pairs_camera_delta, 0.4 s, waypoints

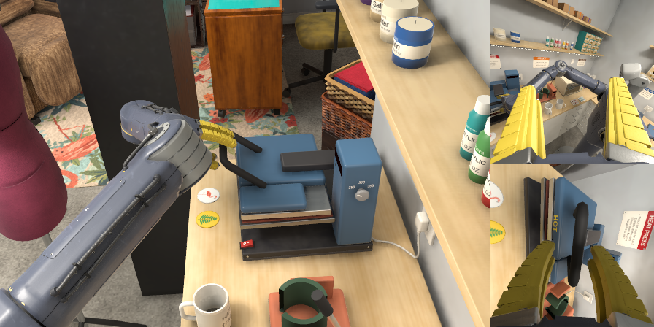R -55 -32 1321, 77 27 57, 58 -65 -48, 61. L -525 -274 960, 79 41 -46, -57 21 -80, 110. Camera 1054, -5 -77 -63

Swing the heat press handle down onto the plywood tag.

R: position x=-13 y=-6 z=-12 grip=+1 | L: position x=+0 y=+0 z=+0
